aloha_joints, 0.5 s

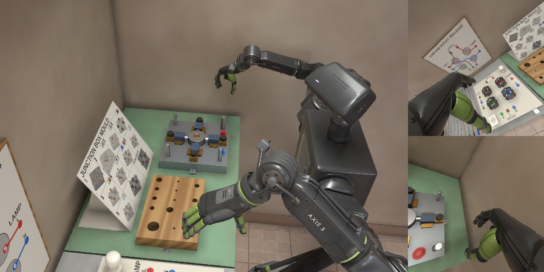R joints 115 105 -99 111 -115 78 -138, 358 -569 220, 0 1 -100, 80 -60 0, 60, tips 15 9 124, 24 84 125, 6 85 125, -10 41 66, -21 39 60. L joints 13 114 30 103 112 -89 24, 351 388 471, 0 0 -100, -100 0 0, 96, tips 15 12 123, 21 -106 124, 4 -106 125, -13 -107 122, -28 -104 102. Torso joints 425. Base. Camera 349 936 1173, 5 -77 -63, -100 -9 3
[0.220, 1.983, 0.524, 1.801, 1.950, -1.546, 0.418, 1.00, 0.015, 0.012, 0.123, 0.021, -0.106, 0.124, 0.004, -0.106, 0.125, -0.013, -0.107, 0.122, -0.028, -0.104, 0.102, 2.000, 1.836, -1.727, 1.939, -2.009, 1.365, -2.402, 0.63, 0.015, 0.009, 0.124, 0.024, 0.084, 0.125, 0.006, 0.085, 0.125, -0.010, 0.041, 0.066, -0.021, 0.039, 0.060, 0.425, 0.000, 0.000, 0.000]

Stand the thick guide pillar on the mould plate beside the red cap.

[0.220, 1.983, 0.524, 1.801, 1.950, -1.546, 0.418, 1.00, 0.015, 0.012, 0.123, 0.021, -0.106, 0.124, 0.004, -0.106, 0.125, -0.013, -0.107, 0.122, -0.028, -0.104, 0.102, 1.991, 1.828, -1.725, 1.921, -2.030, 1.368, -2.378, 0.63, 0.015, 0.010, 0.124, 0.023, 0.084, 0.125, 0.006, 0.084, 0.125, -0.010, 0.041, 0.066, -0.021, 0.039, 0.060, 0.425, 0.000, 0.000, 0.000]
